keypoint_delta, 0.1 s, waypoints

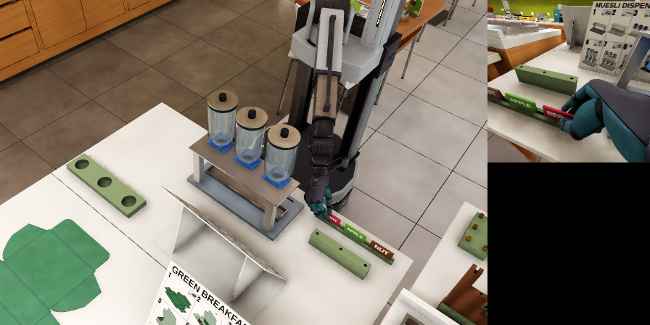R 361 1247 938, 44 83 -35, -63 0 -78, 8, tips 15 35 122, 24 59 122, 6 58 123, -9 31 78, -18 32 70. Base. Camera 2067, 4 73 68, 100 -6 0

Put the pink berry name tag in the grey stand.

R500499500495500494505500507t500505500i500501500m500493500r500500499l501501500 B500500500
